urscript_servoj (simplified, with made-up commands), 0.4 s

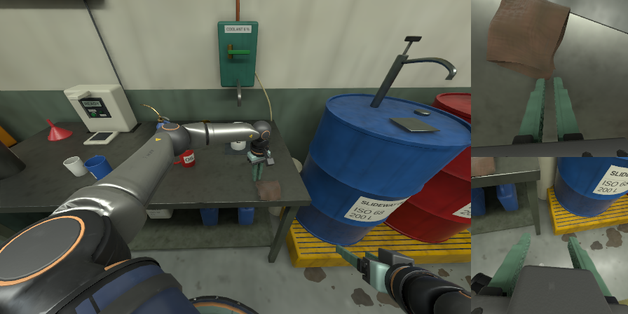R joints 107 44 -117 141 -135 65 -91, 394 -104 975, 57 23 -79, 37 -93 0, 54. L joints 84 36 -93 69 -91 81 -87, 545 246 896, 0 -2 -100, -86 51 -1, 12. Torso joints 365. Camera 110 49 1396, 63 45 -64, 58 -82 0
right: servoj([1.8675, 0.7739, -2.0490, 2.4638, -2.3530, 1.1296, -1.5907])
right: rq_move(82)
left: servoj([1.4671, 0.6269, -1.6305, 1.2038, -1.5901, 1.4197, -1.5229])
left: rq_move(217)
set_torso([0.365])

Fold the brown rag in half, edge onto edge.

left: servoj([1.4630, 0.6185, -1.6267, 1.1936, -1.5930, 1.4145, -1.8105])
